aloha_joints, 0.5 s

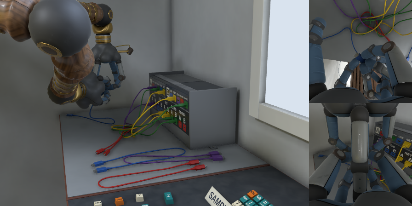R joints 32 79 -125 119 -42 -41 -110, 616 172 975, 54 82 -18, 52 -49 -69, 8, tips 0 -14 178, 14 0 179, 0 13 180, -15 0 180. L joints -59 85 94 112 -84 -87 94, 632 198 970, 0 0 -100, 83 -55 0, 14, tips 0 16 163, 116 0 177, 1 -17 163, -127 0 173. Torso joints 341. Base. Camera 460 -1056 1209, 27 93 -23, 96 -29 -3
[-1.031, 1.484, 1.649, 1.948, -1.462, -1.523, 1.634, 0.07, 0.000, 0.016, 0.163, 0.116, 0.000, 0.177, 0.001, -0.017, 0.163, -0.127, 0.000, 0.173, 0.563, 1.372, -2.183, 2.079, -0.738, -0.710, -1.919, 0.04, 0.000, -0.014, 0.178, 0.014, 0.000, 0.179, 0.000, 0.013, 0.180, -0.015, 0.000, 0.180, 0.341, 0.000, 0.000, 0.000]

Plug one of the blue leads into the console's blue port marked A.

[-1.009, 1.501, 1.621, 1.940, -1.489, -1.541, 1.624, 0.12, 0.000, 0.022, 0.163, 0.139, 0.000, 0.163, 0.000, -0.022, 0.163, -0.139, 0.000, 0.164, 0.562, 1.372, -2.182, 2.079, -0.737, -0.710, -1.919, 0.00, 0.000, -0.007, 0.176, 0.002, 0.000, 0.173, 0.000, 0.004, 0.174, -0.002, 0.000, 0.173, 0.342, 0.000, 0.000, 0.000]
